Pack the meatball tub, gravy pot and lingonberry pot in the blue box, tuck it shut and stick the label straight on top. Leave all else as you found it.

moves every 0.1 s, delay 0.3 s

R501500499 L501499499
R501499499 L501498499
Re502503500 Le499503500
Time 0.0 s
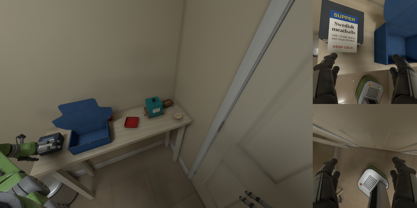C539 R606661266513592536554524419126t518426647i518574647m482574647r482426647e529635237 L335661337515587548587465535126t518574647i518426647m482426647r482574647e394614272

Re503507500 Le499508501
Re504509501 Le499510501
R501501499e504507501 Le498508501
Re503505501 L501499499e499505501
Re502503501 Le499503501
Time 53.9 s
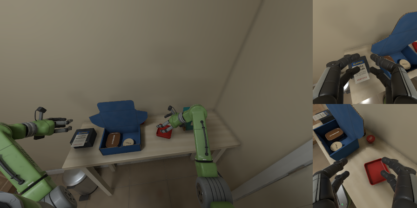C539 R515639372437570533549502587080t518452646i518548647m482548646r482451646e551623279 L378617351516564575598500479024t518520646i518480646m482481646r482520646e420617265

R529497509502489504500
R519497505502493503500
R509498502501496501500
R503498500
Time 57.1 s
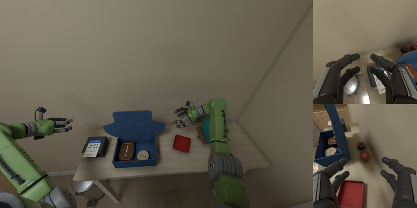C539 R533637379425563519524500597080t518452646i518548647m482548646r482451646e562614293 L378617351516565575598500479024t518520646i518480646m482481646r482520646e420617265

hold
R498504500
R492511503
R484520506
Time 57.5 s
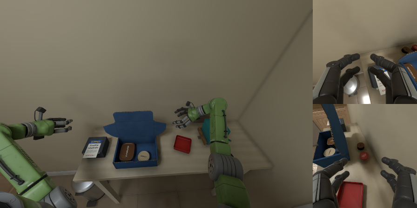C539 R533637378425563519524500597080t518452646i518548647m482548646r482451646e562614293 L378617351516564575598500479024t518520646i518480646m482481646r482520646e420617265

R478529508
R473536508
R470539508
R469537507
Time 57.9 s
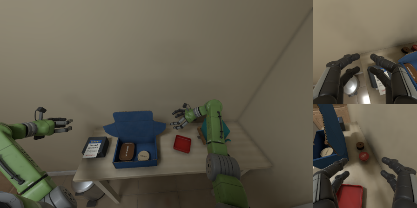C539 R527646381425563518524500597080t518452646i518548647m482548646r482451646e560616294 L378617351516564575598500479024t518520646i518480646m482481646r482520646e420617264

R469532506
R470526504
R469522502
R469520500
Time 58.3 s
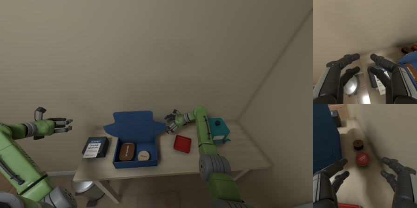C539 R513661384424563518524501597080t518452646i518548647m482548646r482451646e554620296 L378617351516564575598500479024t518520646i518480646m482481646r482520646e420617264

R472517500
R479512500
R487508501
R495504500
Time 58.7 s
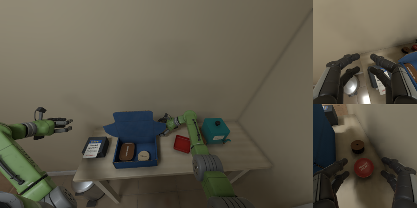C539 R501670386425563518524500597080t518452646i518548647m482548646r482451646e548622297 L378617351516564575598500479024t518520646i518480646m482481646r482520646e420617264

hold
hold
R501499499
Rt500502501i500497500m500497500r500503500
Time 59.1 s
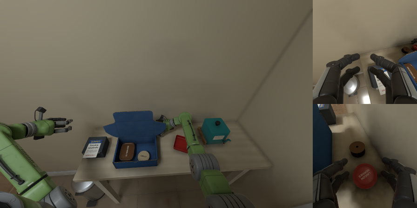C539 R497673386425563519524500597080t518452646i518548647m482548646r482451646e547622297 L378617351516564575598500479024t518520646i518480646m482481646r482520646e420617264

Rt500508501i500492500m500491500r500509500
Rt500511500i500488500m500488500r500512500
Rt500509500i500488500m500488500r500512500
Rt500510500i500488500m500488500r500512500
Rt500502500i500497500m500497500r500503500
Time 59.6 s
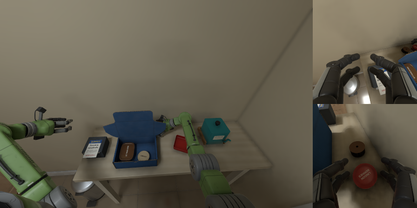C539 R497673386425563519524500597070t518457647i518543647m482543646r482457646e547622298 L378617351516564575598500479024t518520646i518480646m482481646r482520646e420617264

Rt500508498i500489498m500489498r500511498
Rt500504500i500496500m500499500r500504500
Rt500504499i500494499m500494499r500506499
Rt500508499i500488497m500485497r500515497
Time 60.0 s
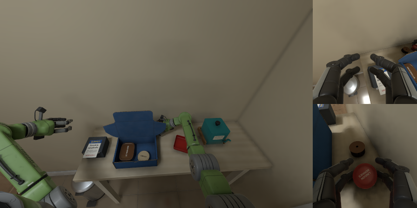C539 R497673386425563519524500597050t518466647i518532647m482532646r482467646e547622298 L378617351516564575598500479024t518520646i518480646m482481646r482520646e420617264

Rt500513497i500481494m500477494r500523494
Rt500509498i500487496m500480495r500520495
R501498499t500494502i500511503m500498500r500502500
R503493498t500490503
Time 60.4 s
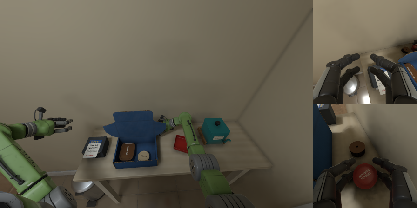C539 R497673386425563519524500597029t518475645i518521644m482530646r482470646e547622298 L378617351516564575598500479024t518520646i518480646m482481646r482520646e420617264

R506487498i500514504m500497500r500503500
R513482498m500496500r500504500
R522479497m500495500
R536481496500501500500m500494500r500505500
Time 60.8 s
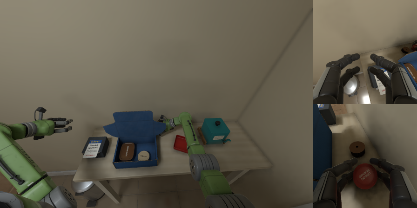C539 R497671386425563519524500597036t518473646i518525646m482531647r482469647e547622297 L378617351516564575598500479024t518520646i518480646m482481646r482520646e420617264

R546483496500502500500r500506499
R551484493500502500500m500494499
R549484487500502500500m500493499r500507499
R541484475500504501500m500493498r500507499
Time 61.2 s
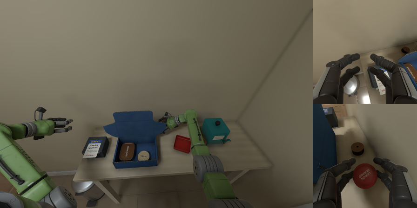C539 R509664385425563520526500597041t518472647i518528647m482531647r482469647e553621295 L378617351517564575598500479024t518520646i518480646m482481646r482520646e420617264

R531484464500506501500m500492498r500508499
R520484454499507500500e500519454
R510485449499508500500m500492498r500509498e495521450
R497486450499508500500e489517450
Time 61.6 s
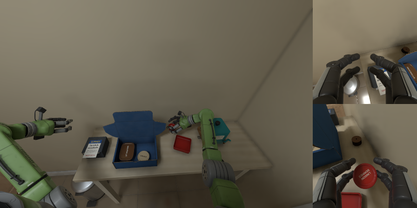C539 R527657377426563525532499595041t518472647i518528647m482531647r482469647e558625283 L378617351516564575598500479024t518520646i518480646m482481646r482520646e420617264

R485486455499509501500m500491498r500510498e486511450 Le500500501
R470488465500509501500r500510498
R458490474500509501500m500490498
R451492481499511501500
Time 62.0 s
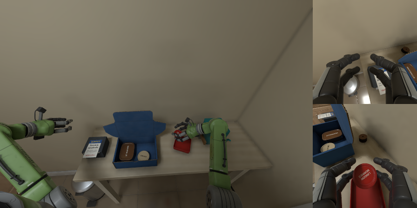C539 R530651358431563534544499590041t518472647i518528647m482531647r482469647e554633262 L378617351516564575598500479024t518520646i518480646m482481646r482520646e420617265

R451493486499514500500r500511497
R458494490500517500500m500489497
R465495493501518501500r500511497
R471496495501518501500m500488497r500511497
